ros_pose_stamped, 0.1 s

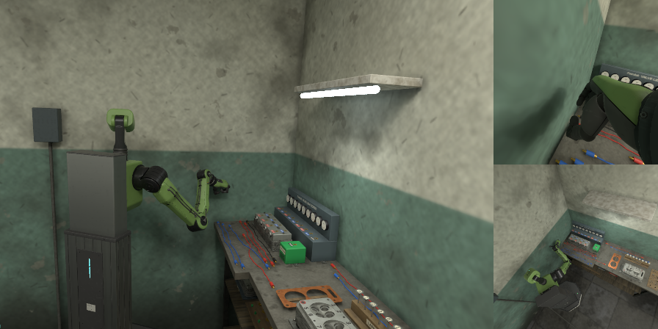R 598 -325 1001, 49 9 -87, 58 -78 24, 14, tips 17 27 107, 17 67 108, 6 43 75, -10 40 66. Base. Camera -1250 -967 1513, 95 25 -16, 26 -96 5
pose: {position: {x: 0.5982, y: -0.3245, z: 1.0010}, orientation: {x: 0.908, y: 0.330, z: 0.254, w: 0.042}}
gripper: {position: 0.0138}
thumb: {thumb_x: 0.0172, thumb_y: 0.0266, thumb_z: 0.1067}
index: {index_x: 0.0173, index_y: 0.0674, index_z: 0.1078}
middle: {middle_x: 0.0061, middle_y: 0.0434, middle_z: 0.0746}
ring: {ring_x: -0.0101, ring_y: 0.0401, ring_z: 0.0665}
base: {forward: 0.0000, left: 0.0000, turn_left: 0.000}

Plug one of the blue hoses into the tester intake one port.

pose: {position: {x: 0.5864, y: -0.3218, z: 0.9364}, orientation: {x: 0.923, y: 0.306, z: 0.232, w: 0.003}}
gripper: {position: 0.0142}
thumb: {thumb_x: 0.0168, thumb_y: 0.0258, thumb_z: 0.1069}
index: {index_x: 0.0166, index_y: 0.0671, index_z: 0.1080}
middle: {middle_x: 0.0060, middle_y: 0.0434, middle_z: 0.0748}
ring: {ring_x: -0.0100, ring_y: 0.0401, ring_z: 0.0658}
